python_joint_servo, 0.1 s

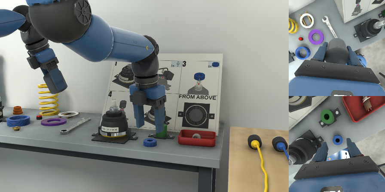R joints -10 11 74 0 -76 -168, 532 -132 822, 17 3 -99, -3 -100 -4, 61. L joints -4 -12 116 0 -80 168, 450 187 929, 42 -3 -91, -27 -96 -9, 59. Torso joints 787. Camera -117 -590 1045, 79 58 -17, 59 -81 0
right.servo_j([-0.182, 0.200, 1.295, 0.002, -1.323, -2.925])
right.gripper.move(0.061)
left.servo_j([-0.078, -0.207, 2.032, -0.002, -1.393, 2.925])
left.gripper.move(0.059)
torso.move(0.787)

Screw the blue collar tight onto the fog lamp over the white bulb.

right.servo_j([-0.184, 0.295, 1.109, -0.001, -1.342, -2.922])
left.gripper.move(0.049)
